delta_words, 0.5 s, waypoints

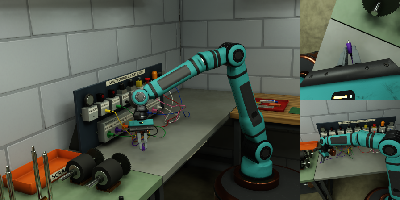R -60 586 1444, 5 91 -42, -99 0 -11, 14. Camera 668, -1 25 97, 100 5 0

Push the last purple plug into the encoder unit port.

R left 20 up 44 away 20 ccw 51 close 14
